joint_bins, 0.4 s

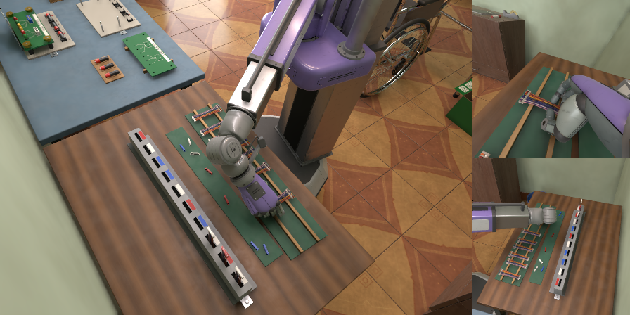R joints -40 78 123 45 -78 -57, 390 486 810, -42 -4 -91, -11 99 0, 0, tips 18 33 104, 19 61 104, 7 34 82, -8 30 74, -18 32 66. Torso joints 607. Base. Camera 707 788 1593, -30 -50 -81, -90 43 7

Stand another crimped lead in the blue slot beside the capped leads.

126 137 119 120 130 129 0 128 128 128 128 128 128 128 128 128 128 128 128 128 128 128 128 128 128 128
